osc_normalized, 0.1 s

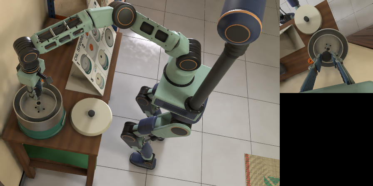R 554 364 235, 0 0 -100, -4 100 0, 36. Base. Camera 122 874 1375, 3 -52 -86, -93 -33 17

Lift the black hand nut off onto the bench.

[0.023, -0.130, 0.038, 0.000, -0.002, -0.132, 0.99, 0.000, 0.000, 0.000]
